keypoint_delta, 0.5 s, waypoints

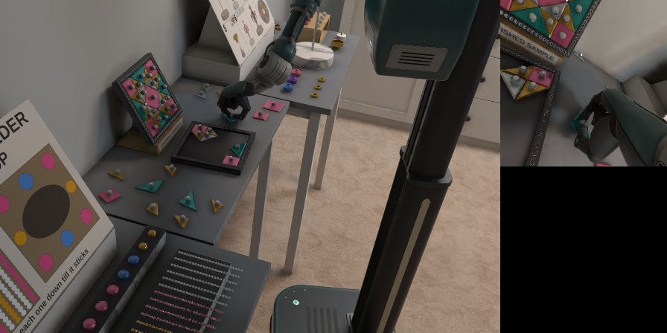R 10 828 1353, -4 100 2, -86 -5 51, 1, tips 18 34 106, 19 57 108, 7 43 68, -9 40 60, -21 40 55. Base. Camera 1640, 5 60 80, 100 -8 0

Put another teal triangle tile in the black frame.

R484461440496499503504499499t500503498i501495498m500501497r499503497l499502497 B500501500
